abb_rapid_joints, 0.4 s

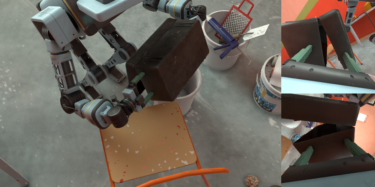R joints 78 22 -11 94 111 -90 4, 555 -116 742, -17 98 -13, -51 2 86, 105. L joints 33 25 23 107 -54 89 -124, 433 280 648, 20 -97 14, -61 -24 -75, 103. Torso joints 132. Camera 1070 -650 1975, -35 34 -87, 71 71 -1
T_ROB_R: MoveAbsJ [77.9,22.2,-11.3,94.2,111.4,-90.2,3.9], vmax, fine, tool0;
T_ROB_R: g_MoveTo 105.0;
T_ROB_L: MoveAbsJ [33.2,24.6,22.9,107.5,-54.1,88.9,-124.3], vmax, fine, tool0;
T_ROB_L: g_MoveTo 102.7;
Set_torso [132.4];

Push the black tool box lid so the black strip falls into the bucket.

T_ROB_R: MoveAbsJ [81.6,20.0,-14.8,87.2,112.0,-89.1,13.9], vmax, fine, tool0;
T_ROB_R: g_MoveTo 104.8;
T_ROB_L: MoveAbsJ [36.5,28.2,18.0,108.9,-53.4,82.5,-107.8], vmax, fine, tool0;
T_ROB_L: g_MoveTo 104.7;
